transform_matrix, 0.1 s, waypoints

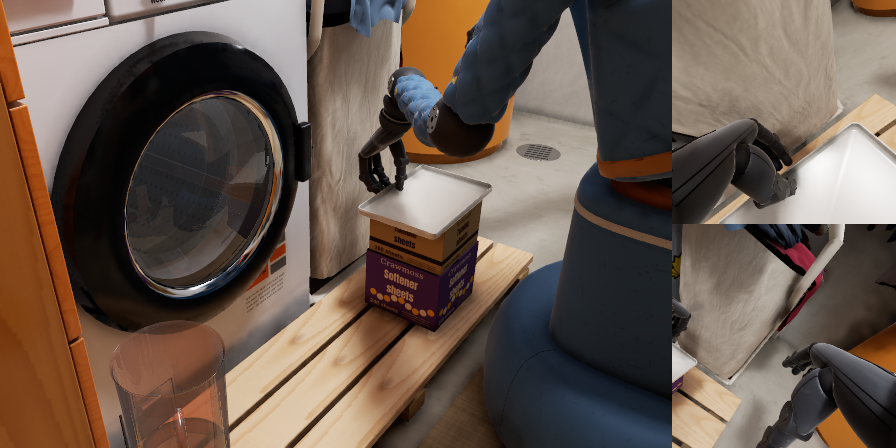R 494 -302 515, 0 0 -100, 100 0 0, 96, tips 17 -13 122, 29 106 123, 6 107 125, -18 107 121. L 557 -6 305, -34 0 -94, -94 0 34, 16, tips 17 -31 123, 25 -62 124, 6 -66 124, -14 -63 121. Camera -51 1021 891, 51 -70 -50, -81 -59 1
right matrix: 0.000 1.000 -0.001 0.494 1.000 0.000 0.000 -0.302 0.000 -0.001 -1.000 0.515; gripper: 0.096; thumb: 0.017 -0.013 0.122; index: 0.029 0.106 0.123; middle: 0.006 0.107 0.125; ring: -0.018 0.107 0.121
left matrix: -0.003 -0.939 -0.343 0.557 -1.000 0.005 -0.003 -0.006 0.005 0.343 -0.939 0.305; gripper: 0.016; thumb: 0.017 -0.031 0.123; index: 0.025 -0.062 0.124; middle: 0.006 -0.066 0.124; ring: -0.014 -0.063 0.121

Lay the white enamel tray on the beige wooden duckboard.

right matrix: 0.000 1.000 0.000 0.494 1.000 0.000 0.001 -0.302 0.001 0.000 -1.000 0.516; index: 0.029 0.106 0.124
left matrix: -0.011 -0.939 -0.344 0.557 -1.000 0.010 0.005 -0.005 -0.002 0.344 -0.939 0.307; gripper: 0.000; thumb: 0.019 -0.053 0.115; index: 0.024 -0.052 0.121; middle: 0.006 -0.061 0.122; ring: -0.014 -0.062 0.121
